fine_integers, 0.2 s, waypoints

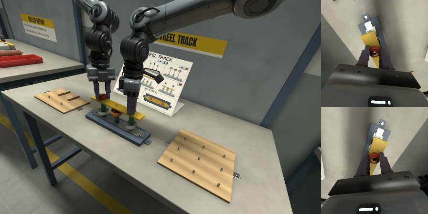R 291 -105 967, 0 0 -100, -89 -45 0, 30. L 302 46 965, 0 0 -100, 81 -59 0, 30. Base. Camera -109 -365 1255, 82 30 -49, 41 -90 14
29130,-10492,96707,-26730,16474,31,3023,30209,4614,96495,28005,14201,-27,3012,0,0,0

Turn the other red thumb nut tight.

29128,-10494,96708,-27222,15651,32,52,30213,4604,96503,27535,15084,-15,125,5,0,-3
